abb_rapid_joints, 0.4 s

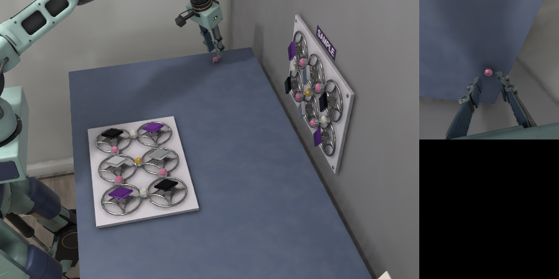R joints -45 73 -32 42 35 55 -8, 667 423 56, 24 14 -96, -50 87 0, 36. Torso joints 380. Base. Camera 339 -1037 1010, 15 73 -67, 98 -22 -1
MoveAbsJ [-44.8,73.1,-32.1,42.0,35.0,55.1,-8.4], vmax, fine, tool0;
g_MoveTo 35.9;
Set_torso [379.5];
Set_base [0.0,0.0,0.0];

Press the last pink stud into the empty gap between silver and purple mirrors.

MoveAbsJ [-44.5,74.8,-31.5,41.6,35.1,53.5,-8.4], vmax, fine, tool0;
Set_base [-0.2,-0.2,0.0];
